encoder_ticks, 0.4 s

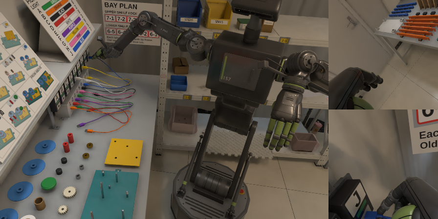R joints 47 109 -121 65 -142 34 20, -44 -920 133, 26 -74 -62, -93 -36 4, 0, tips 15 40 123, 18 58 125, 6 44 67, -10 41 59, -22 41 54. L joints 103 48 -70 115 76 -98 63, 458 179 373, 0 0 -100, -100 0 0, 96, tips 15 12 123, 21 -106 124, 4 -106 125, -13 -107 122, -28 -104 102. Torso joints 457. Base. Camera 1153 123 889, -73 -32 -60, -44 90 6
2586,3286,672,2790,427,2430,2274,0,15,40,123,18,58,125,6,44,67,-10,41,59,-22,41,54,3217,2599,1247,3359,2914,937,2767,96,15,12,123,21,-106,124,4,-106,125,-13,-107,122,-28,-104,102,457,0,0,2048

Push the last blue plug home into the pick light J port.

2587,3312,679,2823,390,2436,2295,14,16,27,125,14,67,126,6,43,75,-10,40,65,-21,39,58,3217,2603,1249,3362,2916,937,2767,96,15,12,123,21,-106,124,4,-106,125,-13,-107,122,-28,-104,102,457,0,0,2049
